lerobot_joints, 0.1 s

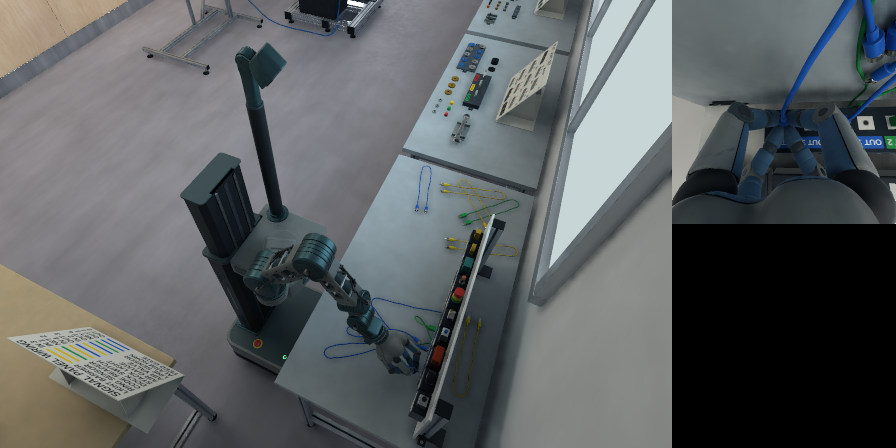R joints 70 -75 33 124 9 -26 -34, 630 -158 71, 76 -7 -65, 52 66 54, 7, tips 0 -18 156, 18 0 156, 0 8 153, -9 0 153. Torso joints 579. Base. Camera 589 -611 1385, -27 53 -81, 90 44 -1
{"j1.pos": 70.3, "j2.pos": -75.1, "j3.pos": 33.2, "j4.pos": 124.3, "j5.pos": 8.5, "j6.pos": -26.3, "j7.pos": -34.3, "grip.pos": 4, "thumb_x.pos": 0.0, "thumb_y.pos": -17.9, "thumb_z.pos": 156.0, "index_x.pos": 17.5, "index_y.pos": 0.0, "index_z.pos": 156.3, "middle_x.pos": 0.0, "middle_y.pos": 8.2, "middle_z.pos": 152.8, "ring_x.pos": -8.8, "ring_y.pos": 0.0, "ring_z.pos": 152.7, "t1.pos": 579.1, "forward.pos": 0.0, "left.pos": 0.0, "turn_left.pos": 0.0}

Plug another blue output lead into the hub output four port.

{"j1.pos": 69.9, "j2.pos": -74.5, "j3.pos": 33.6, "j4.pos": 123.3, "j5.pos": 8.2, "j6.pos": -25.8, "j7.pos": -34.7, "grip.pos": 0, "thumb_x.pos": 0.0, "thumb_y.pos": 7.1, "thumb_z.pos": 140.2, "index_x.pos": -20.4, "index_y.pos": 0.0, "index_z.pos": 128.3, "middle_x.pos": 0.0, "middle_y.pos": -20.7, "middle_z.pos": 129.9, "ring_x.pos": 19.1, "ring_y.pos": 0.0, "ring_z.pos": 130.2, "t1.pos": 579.1, "forward.pos": 0.2, "left.pos": 0.0, "turn_left.pos": 0.0}
